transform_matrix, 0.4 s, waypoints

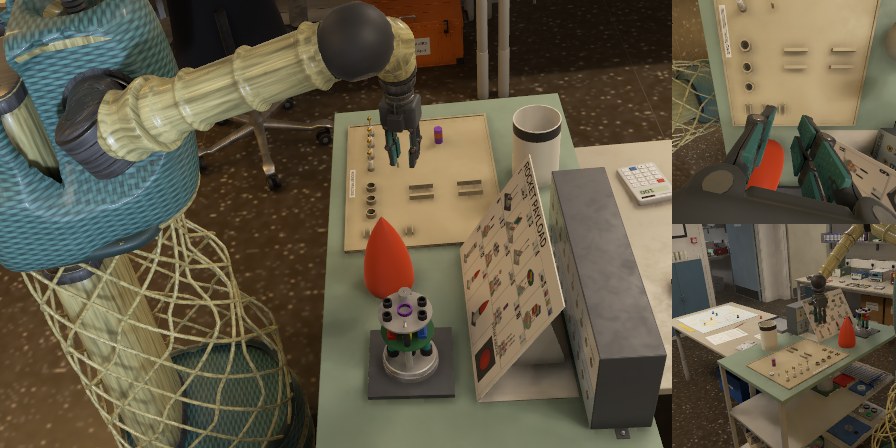R 636 -28 216, 0 -1 -100, 89 -45 0, 31. Base. Camera 419 -1478 1349, 2 74 -67, 98 -14 -13
matrix: 0.453 0.892 -0.003 0.636 0.892 -0.453 -0.009 -0.028 -0.009 0.001 -1.000 0.216; gripper: 0.031
base: 0.000 0.000 0.000

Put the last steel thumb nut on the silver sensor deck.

matrix: 0.521 0.853 0.004 0.668 0.853 -0.521 -0.002 0.115 0.000 0.004 -1.000 0.181
